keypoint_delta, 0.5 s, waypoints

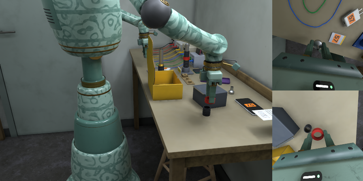R 287 424 906, 1 100 -2, -3 -2 -100, 39. L 54 436 1626, 7 100 2, 23 0 -97, 28. Base. Camera 1346, -1 39 92, 100 3 0

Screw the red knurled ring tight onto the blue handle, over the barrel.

R502434598470500487527501518 L500500500498500510502500491 B500500500
